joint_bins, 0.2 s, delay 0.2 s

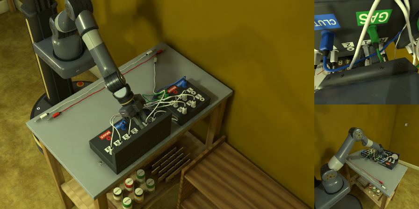R joints 11 50 68 32 31 -50, 727 -66 873, 60 16 -78, -26 97 0, 22. Torso joints 421. Base. Camera 1470 -730 2144, -47 46 -75, 68 73 2

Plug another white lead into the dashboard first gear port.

130 117 136 128 132 127 53 128 128 128 128
